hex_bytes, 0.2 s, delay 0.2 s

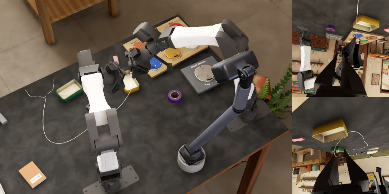R -53 1504 1199, -68 72 -16, 27 4 -96, 21. L -98 1425 1082, 68 55 48, -56 -3 83, 15. Camera 1595, 0 81 59, 100 0 0

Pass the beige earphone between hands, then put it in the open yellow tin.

7FF78688183C8A183FC887F68007F980280180ACC0
